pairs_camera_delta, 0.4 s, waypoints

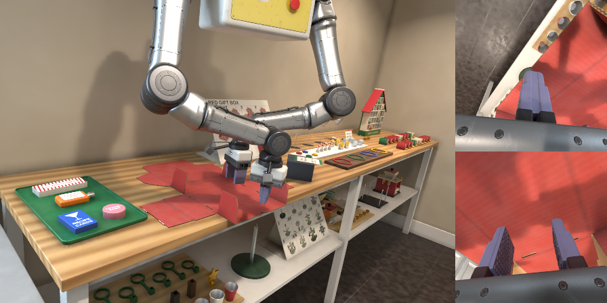R 26 87 1088, -11 96 26, -43 -28 86, 50. L 107 135 933, -13 95 28, -93 -22 31, 0. Base. Camera 1281, 11 -96 -26

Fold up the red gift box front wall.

R: position x=-31 y=+28 z=+20 rotation rx=+1.7 ry=-17.2 rz=-4.8 grip=+11 | L: position x=+14 y=+28 z=+11 rotation rx=-2.8 ry=+21.1 rz=+6.0
